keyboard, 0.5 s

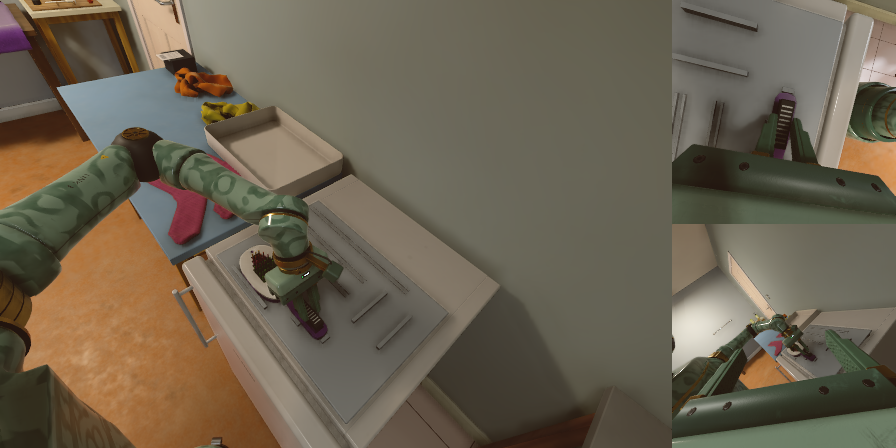R 149 278 -77, -25 5 97, 90 39 21, 110. L 1 563 280, 24 94 -26, -74 0 -68, 19. Camera 613, 7 74 67, 100 -10 0

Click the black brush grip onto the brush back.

L> f5 w1 x10
